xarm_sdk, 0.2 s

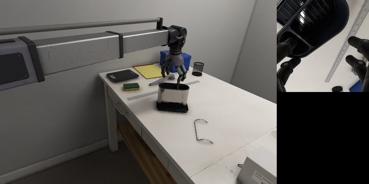R 315 -952 1022, 12 -16 -98, 96 27 8, 84, tips 18 -50 147, 18 49 147, -18 50 147, -18 -49 147. Camera -348 -359 1394, 77 -43 -48, -48 -88 2
arm.set_servo_cartesian([314.7, -952.4, 1022.3, 175.5, 10.6, 104.7])
arm.set_gripper_position(564)
arm.move_thumb(18.3, -50.2, 146.7)
arm.move_index(18.4, 49.4, 146.9)
arm.move_middle(-18.4, 49.5, 146.8)
arm.move_ring(-18.4, -49.4, 146.6)

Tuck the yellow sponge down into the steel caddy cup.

arm.set_servo_cartesian([334.1, -943.5, 1031.8, 171.1, 18.1, 84.6])
arm.set_gripper_position(587)
arm.move_thumb(18.3, -51.7, 146.7)
arm.move_index(18.4, 51.6, 146.8)
arm.move_middle(-18.4, 51.7, 146.7)
arm.move_ring(-18.4, -51.6, 146.4)
